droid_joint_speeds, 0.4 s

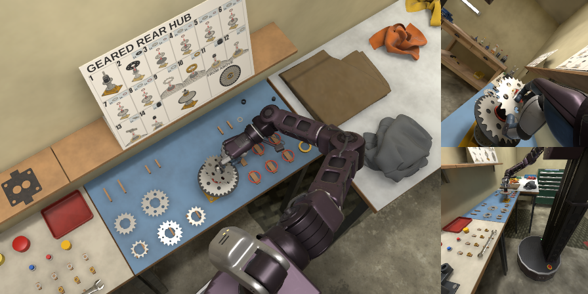R joints 23 64 -49 80 144 -66 -105, 386 -240 932, 2 52 -85, 16 84 52, 16, tips 14 20 91, 14 59 92, 5 38 53, -9 35 47, -18 35 43. Torso joints 784. Base. Camera 14 114 2256, 30 -26 -92, -67 -74 -1

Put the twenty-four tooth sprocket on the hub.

[-0.02, -0.08, 0.00, -0.13, -0.03, -0.04, -0.07, 0.99, 0.000, 0.000, 0.000, 0.000, 0.000, 0.000, 0.000, 0.000, 0.000, 0.000, 0.000, 0.000, 0.000, 0.000, 0.000, 0.000, 0.000, 0.000, 0.000]
